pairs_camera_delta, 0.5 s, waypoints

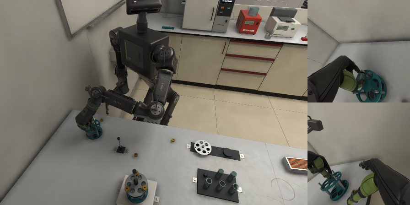R -345 51 1059, -20 89 -41, -98 -22 -1, 96, tips 15 -12 123, 21 106 124, 4 106 125, -13 107 122, -28 104 102. L -366 132 928, -1 74 67, 77 -42 48, 11, tips 16 -30 125, 15 -65 126, 6 -45 63, -10 -43 56, -22 -41 51. Base. Camera 824, 1 -73 -69

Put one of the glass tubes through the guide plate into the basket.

R: position x=+0 y=+0 z=+0 rotation rx=+0.0 ry=+0.0 rz=+0.0 ring ring_x=+0 ring_y=+0 ring_z=+0 | L: position x=+0 y=+0 z=+0 grip=+10 thumb thumb_x=+0 thumb_y=+7 thumb_z=+0 index index_x=+0 index_y=-6 index_z=+0 middle middle_x=+0 middle_y=+2 middle_z=+8 ring ring_x=+0 ring_y=+2 ring_z=+6 little little_x=+1 little_y=+2 little_z=+5 | base forward=+0 left=+0 turn_left=+0.0
